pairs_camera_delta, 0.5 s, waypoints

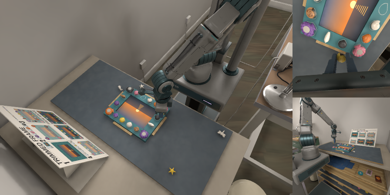R 72 72 893, 5 59 81, 12 -80 58, 22. Base. Camera 864, -4 -58 -82

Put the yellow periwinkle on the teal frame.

position x=-68 y=-84 z=+64 rotation rx=+1.9 ry=+22.3 rz=+31.0 grip=-21 | base forward=+0 left=+0 turn_left=+0.0
